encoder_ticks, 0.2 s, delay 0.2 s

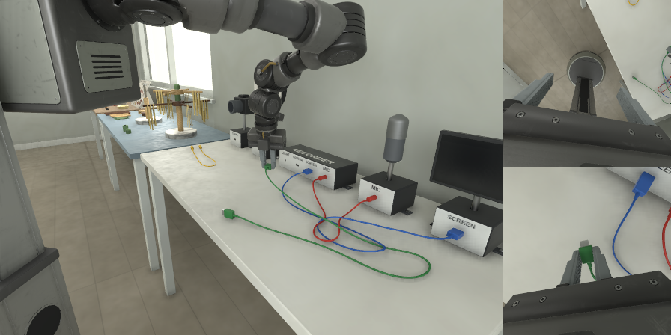R joints 76 55 -102 108 -61 -27 146, 490 -373 81, 24 -3 -97, -13 -99 0, 21. L joints 158 7 -127 119 -33 47 -156, 380 73 482, 0 0 -100, 0 -100 0, 110. Torso joints 823. Base. Camera -386 -508 392, 92 20 -34, 21 -98 -1
2914,2670,883,3274,1353,1746,3704,21,3842,2125,604,3400,1671,2588,279,110,823,0,0,2048

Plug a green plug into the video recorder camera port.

2899,2546,922,2986,1299,1794,3953,0,3842,2125,604,3400,1671,2589,278,110,823,0,0,2048
